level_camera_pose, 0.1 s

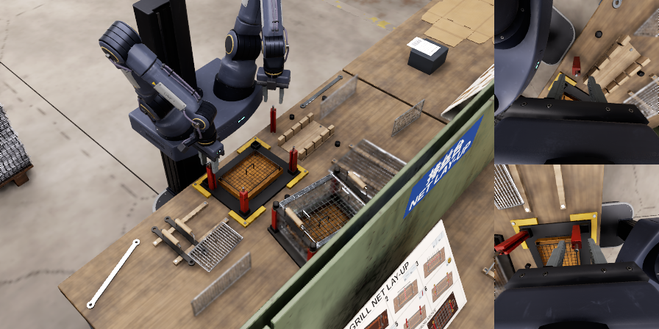R -172 1298 1157, -1 100 0, -72 -1 70, 44. L 47 1268 1441, -1 100 -1, 98 1 -21, 44. Base. Camera 1430, -3 75 66, 100 4 0
R457825539499600500428499570044 L512817610499600499598501479044 B500500500

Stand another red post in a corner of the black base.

R457830539
